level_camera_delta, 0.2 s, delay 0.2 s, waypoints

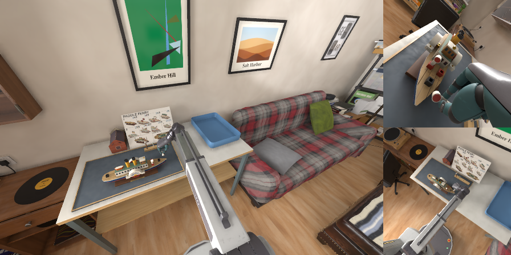R -212 706 665, -10 99 5, -95 -8 -30, 0, tips 15 42 122, 16 62 122, 6 35 77, -8 28 65, -17 31 57. Base. Camera 812, 0 58 81, 100 0 0

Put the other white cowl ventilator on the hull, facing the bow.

R490497494484528509501t501515493i502486497m501499494r499501498l501500500 B500500500
